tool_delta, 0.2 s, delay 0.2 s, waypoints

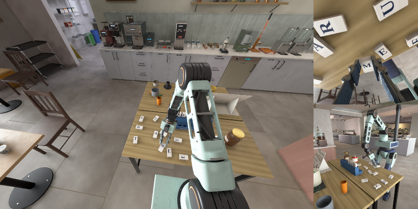R 53 761 351, -20 89 -41, 88 -3 -48, 31. Base. Camera 822, 0 71 70, 100 0 0

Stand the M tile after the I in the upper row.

R544553436488530498490 B500500500
